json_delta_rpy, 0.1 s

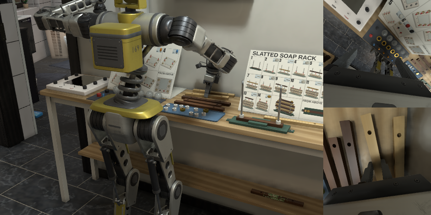R 528 -116 18, -3 21 -98, 99 13 0, 23. L 320 380 315, 0 0 -100, 48 -88 0, 110. Base. Camera -1189 -851 670, 80 47 -36, 50 -87 -4

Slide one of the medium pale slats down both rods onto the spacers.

{"right": {"position": {"x": 0.0, "y": -0.2, "z": 5.8}, "grip": 0.11}}
